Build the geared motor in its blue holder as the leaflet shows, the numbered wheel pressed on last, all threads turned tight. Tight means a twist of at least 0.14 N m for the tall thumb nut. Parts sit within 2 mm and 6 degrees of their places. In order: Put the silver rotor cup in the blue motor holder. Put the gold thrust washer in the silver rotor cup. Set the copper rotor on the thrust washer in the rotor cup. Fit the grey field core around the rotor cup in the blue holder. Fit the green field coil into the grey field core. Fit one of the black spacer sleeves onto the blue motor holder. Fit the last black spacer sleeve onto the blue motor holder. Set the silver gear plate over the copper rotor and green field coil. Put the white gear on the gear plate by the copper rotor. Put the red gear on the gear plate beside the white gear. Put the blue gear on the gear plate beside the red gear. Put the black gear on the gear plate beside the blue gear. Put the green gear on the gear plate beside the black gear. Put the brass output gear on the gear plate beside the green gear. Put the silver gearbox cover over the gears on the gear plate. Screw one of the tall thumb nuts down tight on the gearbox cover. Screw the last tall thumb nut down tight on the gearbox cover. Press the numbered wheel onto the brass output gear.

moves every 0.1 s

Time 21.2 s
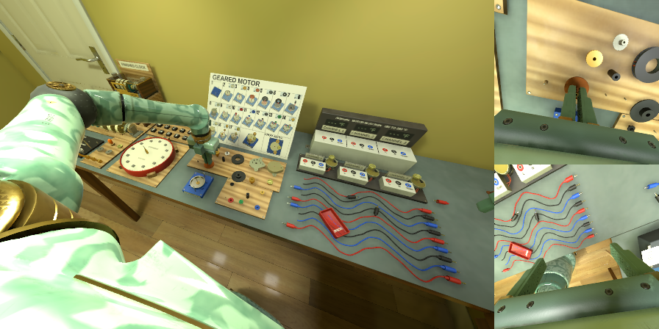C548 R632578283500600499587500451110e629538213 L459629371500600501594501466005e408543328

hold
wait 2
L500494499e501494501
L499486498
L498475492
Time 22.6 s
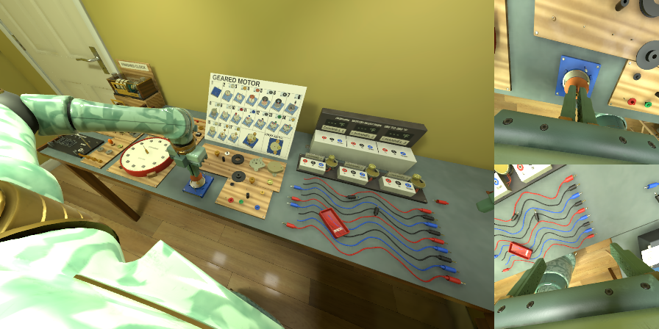C548 R632578283500600499587500451110e629538213 L453618345500600501594501466005e391539315

hold
hold
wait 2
L499501499
L499502499
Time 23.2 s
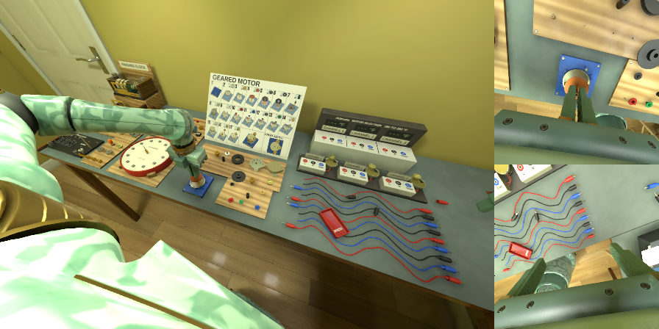C548 R632578283500600499587500451110e629538213 L453618345500600501594501466005e391540315

L499503499
L500504500
L500505500
L500505500
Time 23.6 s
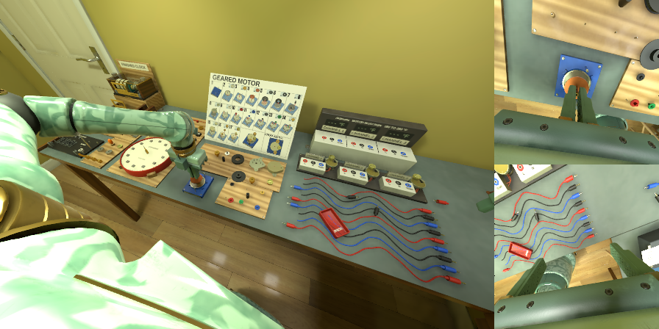C548 R632578283500600499587500451110e629538213 L453620345500600501594501467005e391540316

L500505499
L500505499
L500505499
L500505500
